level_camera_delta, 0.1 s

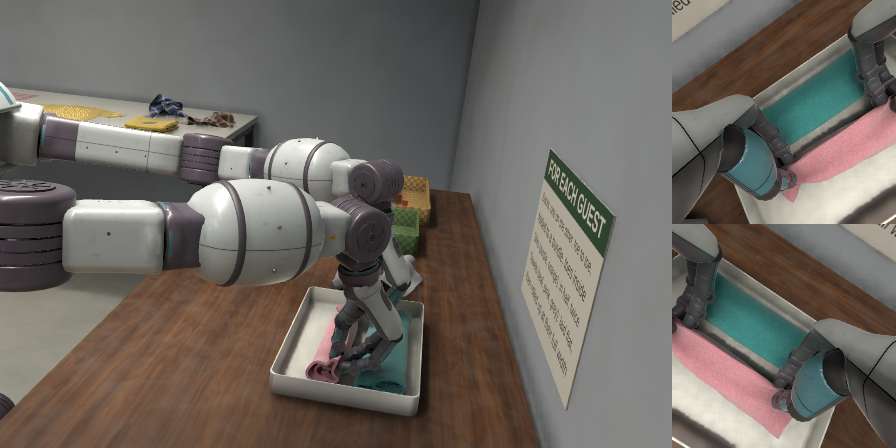R 67 559 924, -44 89 14, 89 44 -5, 0, tips 23 44 154, 30 66 155, 6 61 154. L 97 559 1103, -46 89 0, -86 -45 25, 6, tips 23 -41 154, 30 -67 155, 6 -67 155. Base. Camera 1402, 3 33 94, 100 -9 0

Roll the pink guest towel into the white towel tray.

R500500500499500497500t500513496i499492497m500498498 L500500500500500496495t500486496i499507497m500504497
